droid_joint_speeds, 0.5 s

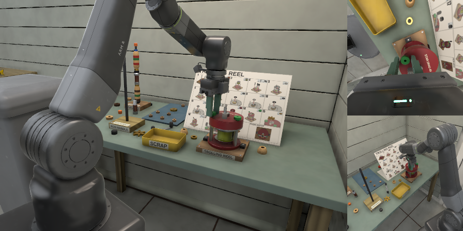R joints -6 38 78 0 64 -82, 589 -13 148, 0 0 -100, 100 -4 0, 33. Torso joints 362. Base. Camera -113 -454 417, 70 63 -33, 67 -74 2

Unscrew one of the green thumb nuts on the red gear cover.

[0.00, 0.00, 0.00, 0.00, -0.01, 2.22, 0.70, 0.000, 0.000, 0.000, 0.000]
